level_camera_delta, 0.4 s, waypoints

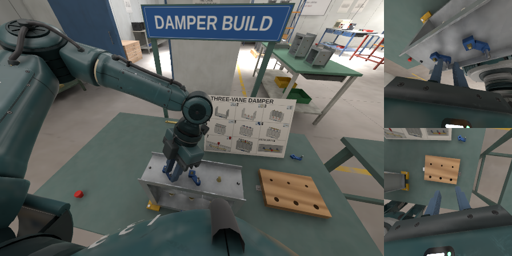R 471 253 137, -5 96 29, 99 0 16, 35. L -58 342 187, -34 91 -24, 58 1 -81, 24. Base. Head 11 42. Camera 574, 0 67 74, 100 0 0

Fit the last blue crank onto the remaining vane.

R503505508500502500500 L500490500500500500500 B500500500
